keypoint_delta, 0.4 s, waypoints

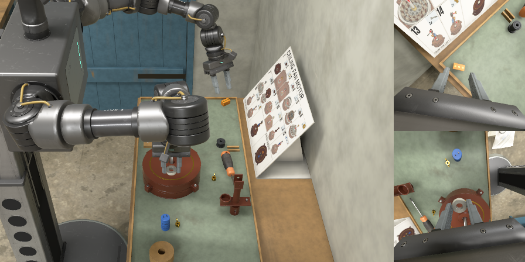R -38 1134 1034, 0 100 0, -100 0 -5, 33. L 146 1216 1541, 25 90 -36, -81 -1 -58, 46. Base. Camera 1294, 2 69 73, 100 -4 0

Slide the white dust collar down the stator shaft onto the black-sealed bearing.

R498441578495501500504501500 L500500500 B500500500
